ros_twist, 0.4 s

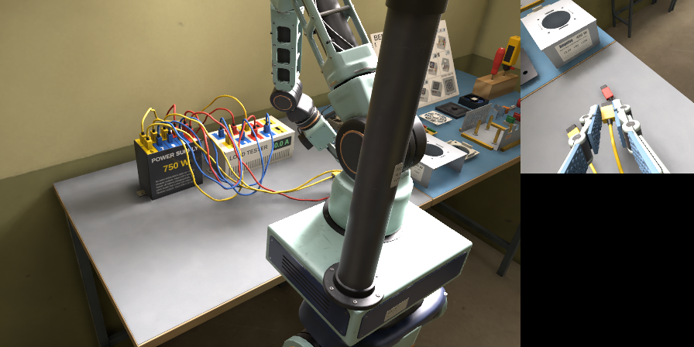R 312 -262 77, -33 -57 -75, -90 42 7, 20. Base. Camera -370 523 717, 67 -49 -55, -56 -82 4

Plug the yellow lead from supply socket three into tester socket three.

twist: {linear: {x: 0.135, y: 0.040, z: 0.091}, angular: {x: 0.63, y: -0.18, z: 0.19}}
gripper: {position: 0.011}
cmd_vel: {linear: {x: 0.000, y: 0.000}, angular: {z: 0.000}}
